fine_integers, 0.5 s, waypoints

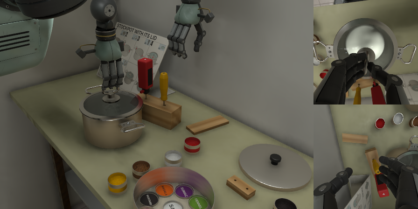R 603 -106 288, 0 0 -100, -99 15 0, 58, tips 0 -39 145, 23 37 146, 0 37 146, -23 37 146. L 394 46 193, 1 1 -100, 32 95 1, 3, tips 0 11 146, 23 -7 147, 0 -9 147, -23 -10 146. Base. Camera -158 -659 588, 65 59 -47, 67 -74 0
60313,-10600,28795,20512,-23757,6,5810,0,-3884,14468,2303,3708,14631,0,3697,14626,-2303,3729,14617,39377,4596,19293,5147,30903,163,253,0,1115,14562,2303,-725,14668,0,-908,14668,-2303,-969,14624,0,0,0

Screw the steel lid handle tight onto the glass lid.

60296,-10564,28828,20459,-23745,-25,5890,0,-3874,14463,2303,3757,14645,0,3705,14606,-2303,3766,14621,39377,4596,18293,21547,22839,157,28,0,-2096,12557,2303,989,13831,0,834,13834,-2303,509,13946,25,7,-5
